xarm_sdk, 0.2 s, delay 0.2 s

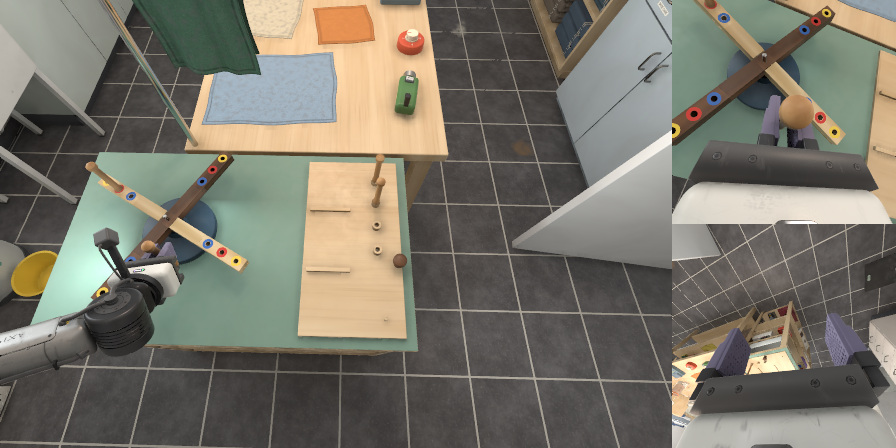R 38 -608 479, 7 -12 -99, -97 20 -10, 94. L 402 344 157, 79 15 -59, 18 -98 0, 13. Base. Head 2 66. Camera 219 2 738, 41 1 -91, 3 -100 0
right.set_servo_cartesian([38.4, -607.5, 478.8, -174.4, -5.6, -102.3])
right.set_gripper_position(850)
left.set_servo_cartesian([402.4, 343.7, 156.5, -179.9, -53.6, 10.4])
left.set_gripper_position(117)
base.move(0.0, 0.0, 0.0)
head.move(2.0, 66.0)

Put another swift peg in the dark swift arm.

right.set_servo_cartesian([38.4, -607.5, 478.7, -174.5, -5.6, -102.3])
left.set_servo_cartesian([372.0, 436.3, 159.3, -180.2, -53.7, 22.3])
left.set_gripper_position(0)
base.move(0.0, 0.1, 0.0)
